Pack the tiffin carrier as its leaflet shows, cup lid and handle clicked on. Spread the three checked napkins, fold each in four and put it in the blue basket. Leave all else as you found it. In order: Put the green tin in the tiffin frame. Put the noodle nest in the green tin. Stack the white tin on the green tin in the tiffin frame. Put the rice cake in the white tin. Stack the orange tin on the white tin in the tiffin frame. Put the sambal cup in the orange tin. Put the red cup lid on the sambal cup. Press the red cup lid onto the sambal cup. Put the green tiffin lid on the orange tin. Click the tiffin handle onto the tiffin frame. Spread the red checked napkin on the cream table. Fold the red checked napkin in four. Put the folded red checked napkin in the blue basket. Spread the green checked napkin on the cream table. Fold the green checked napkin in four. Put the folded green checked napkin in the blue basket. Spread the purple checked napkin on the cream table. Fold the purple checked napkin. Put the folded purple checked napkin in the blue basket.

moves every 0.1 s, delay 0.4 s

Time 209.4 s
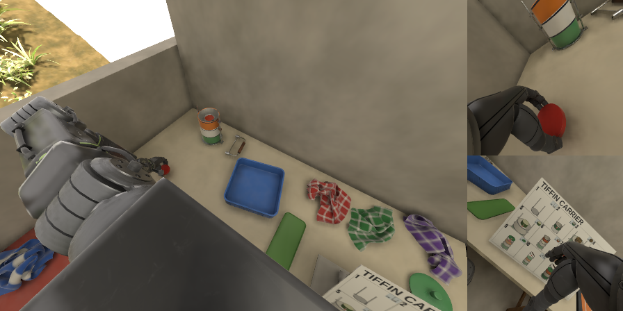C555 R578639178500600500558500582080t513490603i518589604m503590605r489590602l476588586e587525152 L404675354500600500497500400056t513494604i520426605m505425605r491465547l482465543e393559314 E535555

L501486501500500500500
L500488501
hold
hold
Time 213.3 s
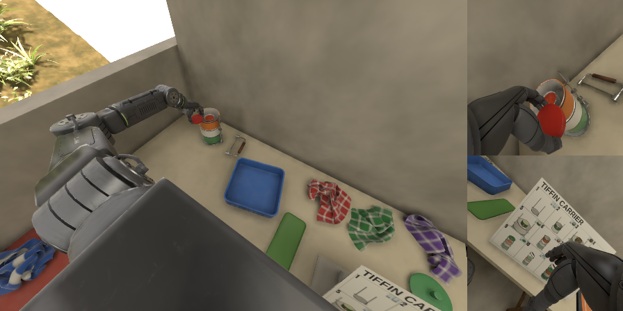C555 R578639178500600500558500582080t513490603i518589604m503590605r489590602l476588586e587525152 L451634405501600499441500419056t512494604i520426605m505425605r492464547l482465543e407579322 E535555

L512502518
hold
L501499503
hold
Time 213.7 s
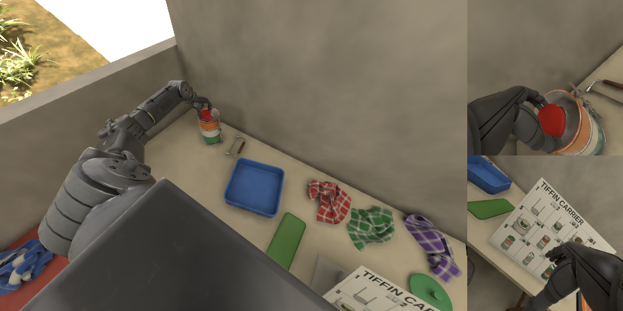C555 R577639178500600500558500582080t513490603i518589604m503590605r489590602l476588586e587525152 L460635416501600499440500420056t512494605i520426605m505425605r492464547l482465543e423584330 E535555

hold
hold
hold
Lt502489499
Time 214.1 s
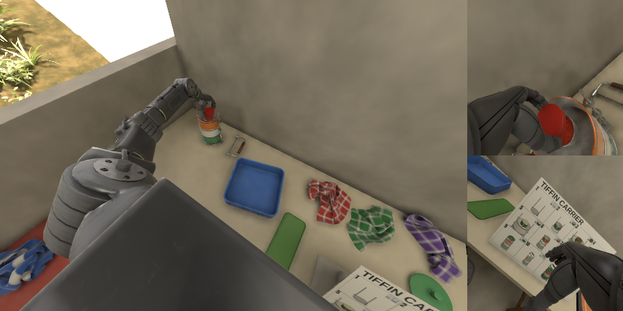C555 R577639178500600500558500582080t513490603i518589604m503590605r489590602l476588586e587525152 L462636420500600500441500420056t512494605i520426605m505425605r492464547l482465543e426584331 E535555

hold
L499499498
hold
hold
L499499499
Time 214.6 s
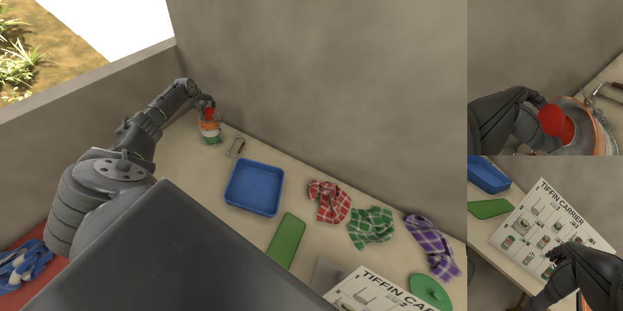C555 R577639178500600500558500582080t513490603i518589604m503590605r489590602l476588586e587525152 L462636420500600500441500419056t513494605i520426605m505425605r492464547l482465543e426584331 E535555

hold
Lt499490500
hold
L499502499
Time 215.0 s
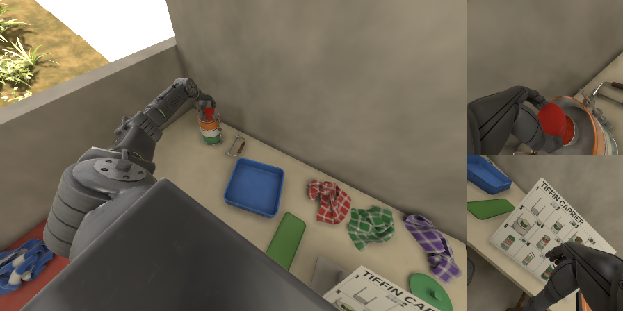C555 R577639178500600500558500582080t513490603i518589604m503590605r489590602l476588586e587525152 L462636420500600500441500419056t514494604i520426605m505426605r492464547l482465543e426584331 E535555

L499505499501500501500
L499509498
L499511497501500502500
L499513497
L499513497
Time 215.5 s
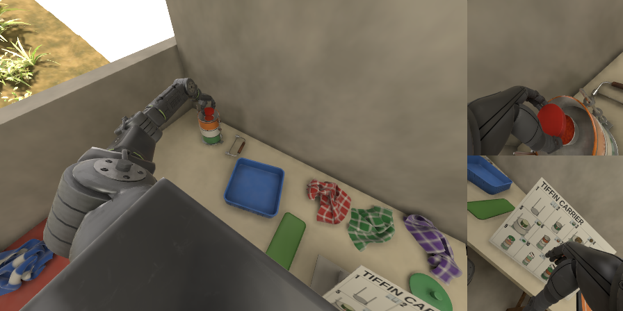C555 R578639178500600500558500582080t513490603i518589604m503590605r489590602l476588586e587525152 L462636420500600500441500419056t513494604i520426605m505426605r492464547l482465543e426585331 E535555

L500511498500500501500
L499508498
L499504499
hold
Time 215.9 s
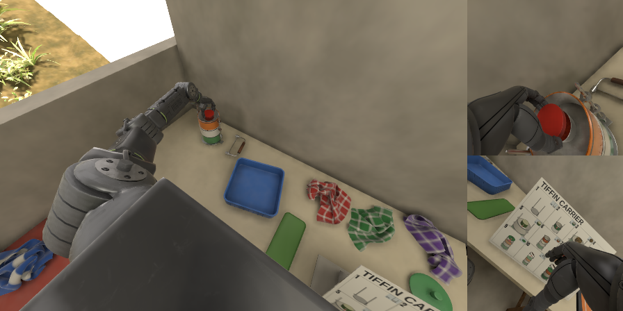C555 R578639178500600500558500582080t513490603i518589604m503590605r489590602l476588586e587525152 L461641419498600501441500419056t513494605i520426605m505426605r492464547l482465543e427586331 E535555

hold
hold
L500500499
hold
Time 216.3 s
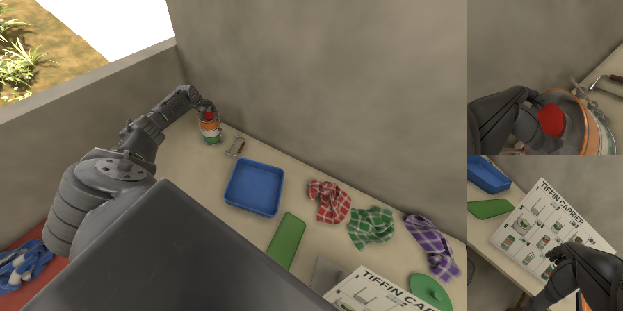C555 R577639178500600500558500582080t513490603i518589604m503590605r489590602l476588586e587525152 L461643419497600501441499419056t513494605i520426605m505426605r492464547l482465543e428587331 E535555

L501501499
hold
L500501499
L500501499
L500502500
hold
L500502500
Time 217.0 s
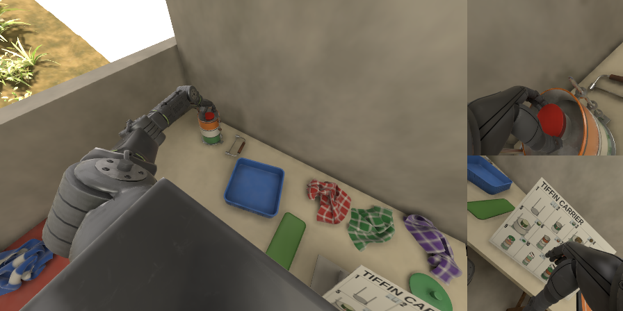C555 R578639178500600500558500582080t513490603i518589604m503590605r489590602l476588586e587525152 L462643419498600501441499419056t513494605i520426605m505426605r492464547l482465543e428587331 E535555

hold
hold
L499502500
hold
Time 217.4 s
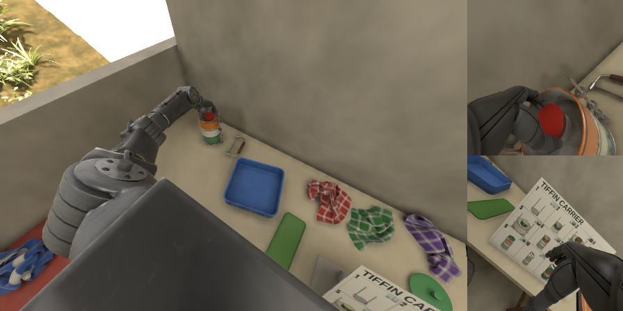C555 R578639178500600500558500582080t513490603i518589604m503590605r489590602l476588586e587525152 L462644419498600501441500420056t513494605i520426605m505426605r492464547l482465543e428587331 E535555

L500502499
L500503499
Lt501489500
L499503500
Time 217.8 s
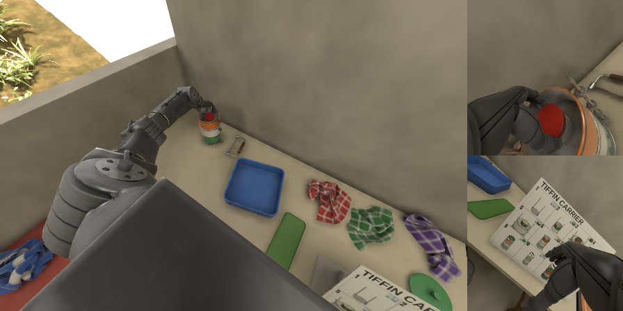C555 R577639178500600500558500582080t513490603i518589604m503590605r489590602l476588586e587525152 L461644419498600501441500419056t513494605i520426605m505426605r492464547l482465543e428587331 E535555

L499500500
hold
hold
L500500500
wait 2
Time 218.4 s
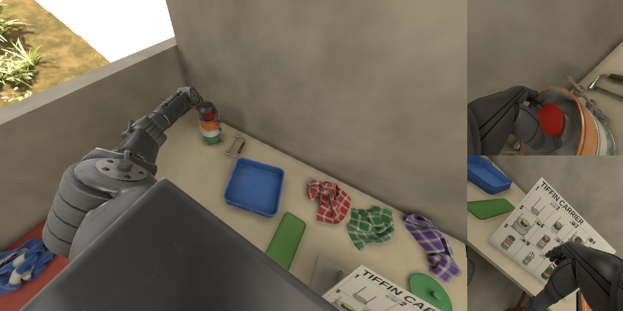C555 R577639178500600500558500582080t513490603i518589604m503590605r489590602l476588586e587525152 L461644419498600501441500419056t513494605i520426605m505426605r492464547l482465543e428587331 E535555

Lt501486499i500506500m500506499
Lt502478497i499510500m500509498r500500501
Lt502473496i499513500m500512498
hold
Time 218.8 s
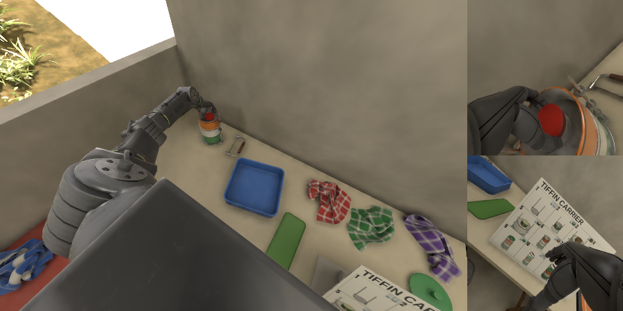C555 R578639178500600500558500582080t513490603i518589604m503590605r489590602l476588586e587525152 L462644419497600501441499419056t513494605i520426605m505426605r492464547l482465543e429587331 E535555

Lm500513498r500499499
Li499513499
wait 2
L499502499
L499504499
L499505499
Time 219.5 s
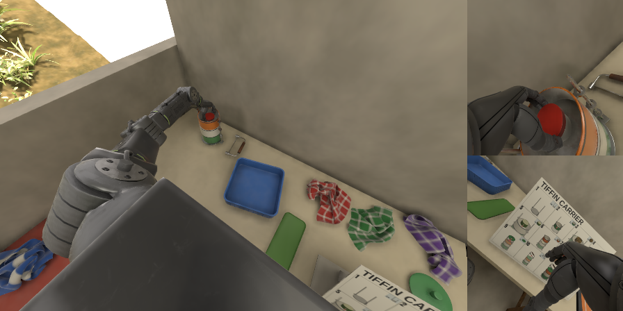C555 R578639178500600500558500582080t513490603i518589604m503590605r489590602l476588586e587525152 L462644419498600501441499419054t513493605i520427605m505427605r492464547l482465543e429587331 E535555

L500506500
L499506500
L499507500
hold
L499507500
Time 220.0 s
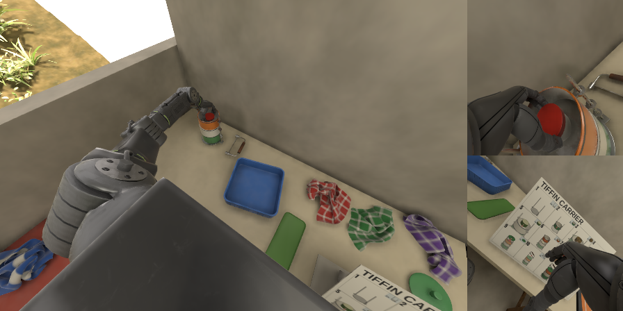C555 R577639178500600500558500582080t513490603i518589604m503590605r489590602l476588586e587525152 L461645419498600501441500419054t513493605i520427605m505427605r492464547l482465543e429588331 E535555

L499508500
hold
L499508500
hold
L499509500
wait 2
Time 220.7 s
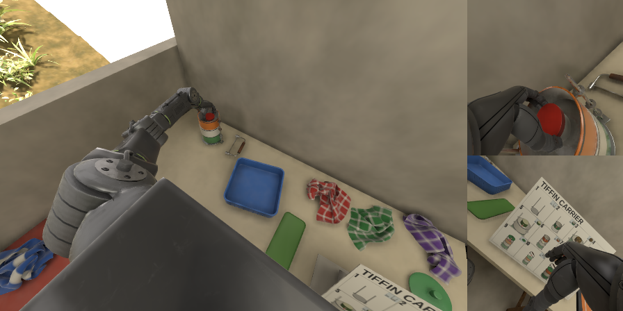C555 R577640179500600500558500582080t513490603i518589604m503590605r489590602l476588586e587526153 L462645420498600502441500419054t513493605i520427605m505427605r492464547l482465543e429588332 E535555

L499508500
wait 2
L499504501t502479497i498510500m500510499
L499505500t501483498i498508500m500508499
Lt501485499i499507501m500506500
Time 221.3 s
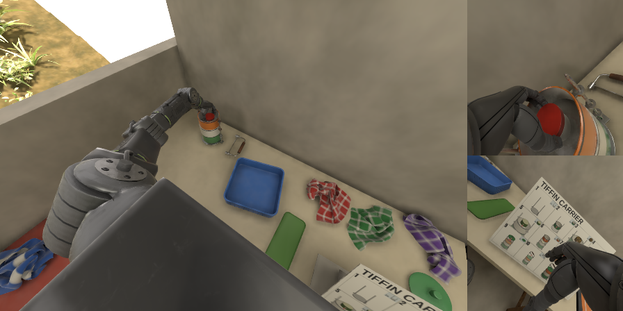C555 R577639179500600500558500582080t513490603i518589604m503590605r489590602l476588586e587525153 L462645420498600502441500419054t513493605i520427605m505427605r492464547l482465543e430588332 E535555

L499504500t501487499i499506500
Lt501489499i500505500m501505499
Lt501490500
L499504500t501491500m500504499
Li499504500r500500501
Lm500503500l500500501
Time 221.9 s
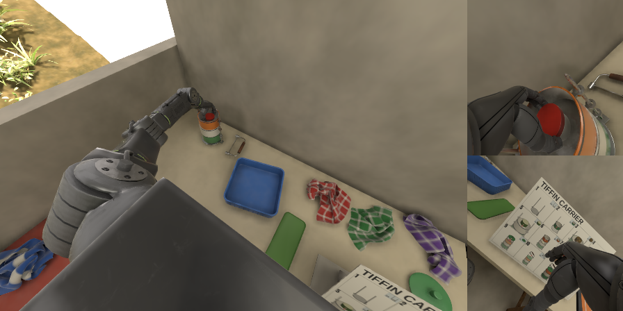C555 R577639178500600500558500582080t513490603i518589604m503590605r489590602l476588586e587525152 L462645420498600501441500419055t513494604i520426605m505426605r492464547l482465543e429588331 E535555

Lt501491500r500501501
hold
Lr500501501
L499501501500500500500
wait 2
L500501500
